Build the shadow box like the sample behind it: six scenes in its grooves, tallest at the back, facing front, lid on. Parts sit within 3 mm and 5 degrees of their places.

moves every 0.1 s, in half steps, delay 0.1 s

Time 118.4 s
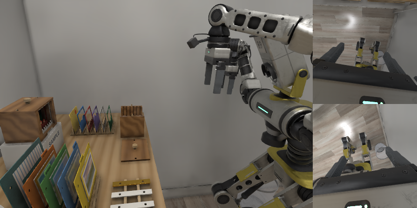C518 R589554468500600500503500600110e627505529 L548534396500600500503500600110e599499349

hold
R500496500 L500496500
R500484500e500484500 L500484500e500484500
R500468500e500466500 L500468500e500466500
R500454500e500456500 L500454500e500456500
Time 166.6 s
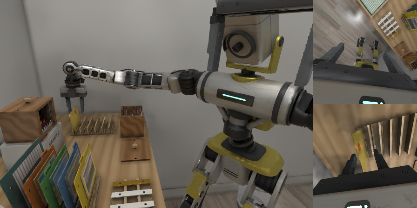C518 R403585457500600500599500516048e472545471 L535509315500600500433500574110e605474316

R500500500498500499460
R500500500500500500469
hold
R500498500
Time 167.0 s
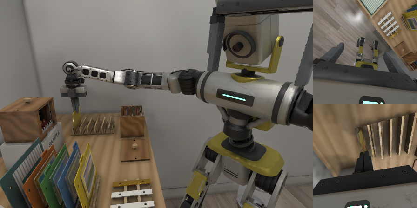C518 R402585457500600500599500516001e472545471 L535509315500600500433500574110e605474316

R500480500
R501454498
R520434500
R543424500
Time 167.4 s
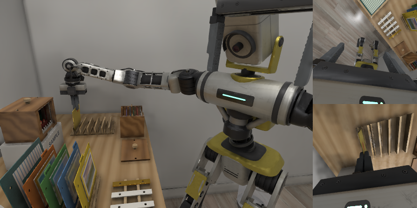C518 R403581457500600500599500516001e471544470 L535509315500600500433500574110e605474316

R568430503
R590446503
R603458503
R609466502
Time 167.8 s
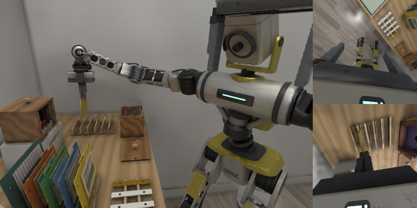C518 R419565457499600500599501516001e482536486 L535509315500600500433500574110e604474316

R612472502498502499500
R613478503
R612482502e595430547
R607486501e593438536
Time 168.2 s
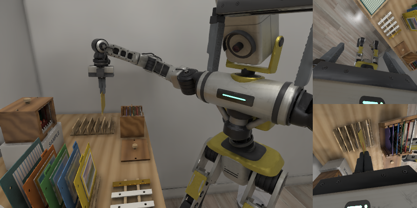C518 R443559458499600500599501516001e502522500 L535509315500600500433500574110e604474316

R588490499e575462524
R564494501
R534498501
R513500500
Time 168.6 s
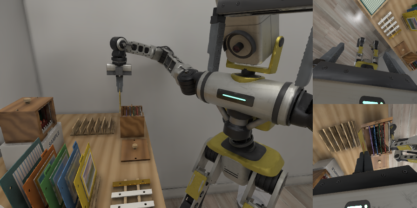C518 R460557458499600500599501516001e515517504 L535509315500600500433500574110e604474316

R501500498500500497500
hold
R500500500
hold
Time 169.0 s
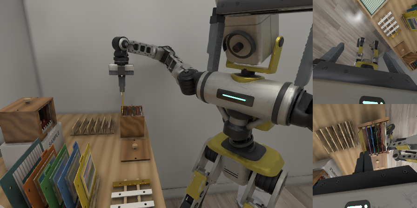C518 R461557458500600500599500516001e514517504 L535509315500600500433500574110e604474316

R500512500
R499526502
R499534502
R500538500
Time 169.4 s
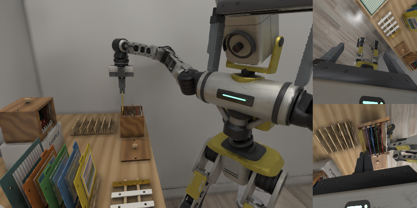C518 R461561458500600500599500516001e515517504 L535509315500600500433500574110e604474316

R500556500
R500574500
R500580500
R502576501
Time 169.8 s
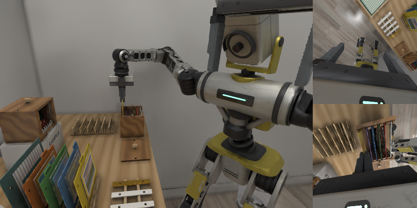C518 R461572458500600500599500516001e516517504 L535509315500600500433500574110e605474316

R502560501
R501538498
R501518498
R500506500
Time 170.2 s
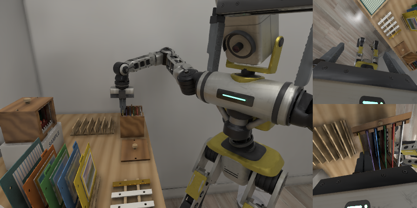C518 R461586458500600500599500516001e515518504 L535509315500600500433500574110e604474316

hold
hold
R500500500
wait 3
R500500500500500500510
R500500500500500500509
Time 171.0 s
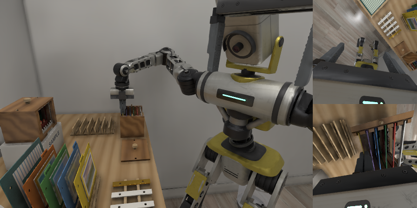C518 R461586458500600500599500516001e514518504 L535509315500600500433500574110e604474316

hold
hold
R500494500
R500476500
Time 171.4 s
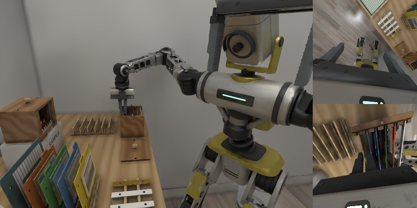C518 R461585458500600500599500516010e515518504 L535509315500600500433500574110e604474316

R502454497
R508442479
R518444456
R532468431
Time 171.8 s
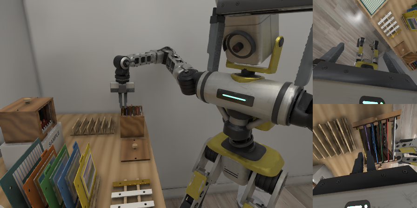C518 R462576455500600500599500515010e515517504 L535509315500600500433500574110e604474316

R541498413
R542524409
R541540413
R537554418
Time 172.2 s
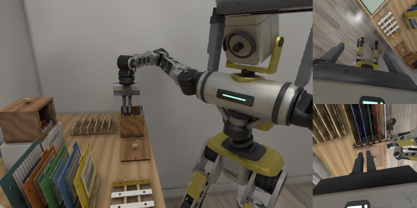C518 R471576436500600500599500516010e506519501 L535509315500600500433500574110e604474316

R535562424
R532568431
R527566441
R521556456
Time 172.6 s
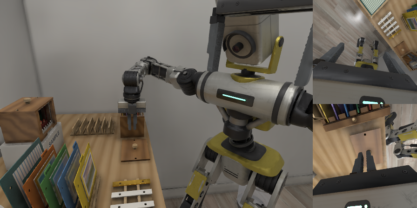C518 R479592419500600500599500516010e486534490 L535509315500600500433500574110e604474316

R515540471
R505520486
hold
hold
